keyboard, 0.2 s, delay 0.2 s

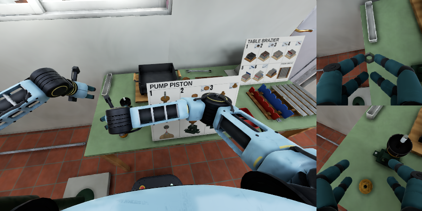R -192 443 270, -38 77 52, 81 0 59, 68, tips 19 -43 131, 19 42 131, -19 43 131, -19 -42 131. L -354 406 383, -14 81 57, 98 18 -1, 13, tips 19 15 130, 19 -15 131, -19 -9 129, -19 9 129. Base. Camera 1375, 0 80 60, 100 0 0

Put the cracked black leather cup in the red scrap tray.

R> d4 r7 w32 e2 L> x13 index 0 1 -1
